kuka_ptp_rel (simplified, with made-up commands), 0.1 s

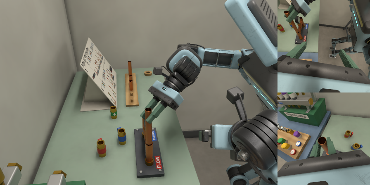R joints 128 11 -78 94 -126 67 55, 608 105 237, 66 47 -59, 57 -82 -1, 21. L joints 104 64 -28 104 133 -102 141, 417 288 309, -8 -74 -66, -99 10 0, 110. Torso joints 304. Base. Camera 620 707 698, 2 -86 -52, -100 0 -3

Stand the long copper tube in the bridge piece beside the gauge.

R: PTP_REL {A1 -0.18, A2 -0.01, A3 -0.12, A4 0.25, A5 -0.30, A6 0.03, A7 0.28}
R: GRIP(0.5)
